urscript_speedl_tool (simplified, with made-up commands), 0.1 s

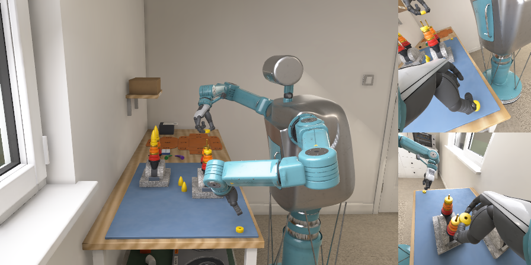R 40 325 1361, 31 91 -29, -69 0 -72, 16, tips 17 24 106, 17 67 108, 6 44 67. L 136 496 972, 42 90 5, 11 0 -99, 25, tips 16 -19 107, 16 -74 108, 6 -43 74. Base. Camera 573, 0 23 97, 100 -1 0

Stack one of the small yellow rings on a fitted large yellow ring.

right: speedl(in_tool([0.015, 0.046, 0.066, 0.08, 0.03, -0.21]), a=5)
right: rq_move(217)
right: set_thumb([0.000, 0.000, 0.000])
right: set_index([0.000, 0.000, 0.000])
right: set_middle([0.000, 0.000, 0.000])
left: speedl(in_tool([-0.025, 0.038, 0.097, -0.03, -0.04, 0.05]), a=5)
left: rq_move(189)
left: set_thumb([0.000, 0.000, 0.000])
left: set_index([0.000, 0.000, 0.000])
left: set_middle([0.000, 0.000, 0.000])
set_base([0.000, 0.000, 0.00])
